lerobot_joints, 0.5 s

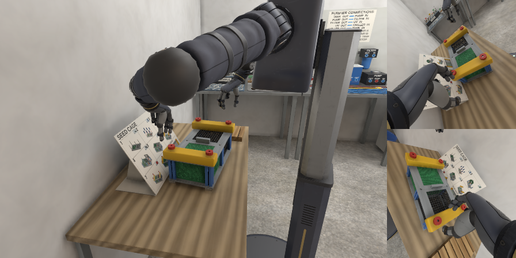R joints -26 76 -11 139 47 -40 9, 313 -236 269, 0 0 -100, 70 72 0, 50, tips 15 14 125, 23 79 126, 6 80 126, -10 41 66, -21 39 60. L joints 49 76 -70 120 97 -48 -44, 387 241 300, 0 0 -100, -24 97 0, 50, tips 15 -14 124, 24 -79 126, 6 -80 125, -10 -41 66, -21 -39 59. Torso joints 909. Base. Camera -69 875 647, 43 -81 -40, -89 -46 -3
{"right_j1.pos": -25.9, "right_j2.pos": 76.3, "right_j3.pos": -10.9, "right_j4.pos": 138.8, "right_j5.pos": 47.4, "right_j6.pos": -39.9, "right_j7.pos": 8.6, "right_grip.pos": 53, "right_thumb_x.pos": 14.8, "right_thumb_y.pos": 13.9, "right_thumb_z.pos": 124.7, "right_index_x.pos": 23.3, "right_index_y.pos": 79.1, "right_index_z.pos": 125.5, "right_middle_x.pos": 6.4, "right_middle_y.pos": 79.7, "right_middle_z.pos": 125.5, "right_ring_x.pos": -9.6, "right_ring_y.pos": 40.5, "right_ring_z.pos": 65.6, "right_little_x.pos": -21.1, "right_little_y.pos": 38.7, "right_little_z.pos": 59.9, "left_j1.pos": 48.5, "left_j2.pos": 76.3, "left_j3.pos": -70.0, "left_j4.pos": 120.0, "left_j5.pos": 96.7, "left_j6.pos": -47.5, "left_j7.pos": -44.3, "left_grip.pos": 53, "left_thumb_x.pos": 15.1, "left_thumb_y.pos": -14.0, "left_thumb_z.pos": 124.3, "left_index_x.pos": 23.5, "left_index_y.pos": -79.0, "left_index_z.pos": 125.8, "left_middle_x.pos": 5.7, "left_middle_y.pos": -80.0, "left_middle_z.pos": 125.1, "left_ring_x.pos": -9.7, "left_ring_y.pos": -40.7, "left_ring_z.pos": 65.5, "left_little_x.pos": -21.0, "left_little_y.pos": -39.4, "left_little_z.pos": 59.1, "t1.pos": 909.1, "forward.pos": 0.0, "left.pos": 0.0, "turn_left.pos": 0.0}

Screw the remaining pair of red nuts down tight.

{"done": true}
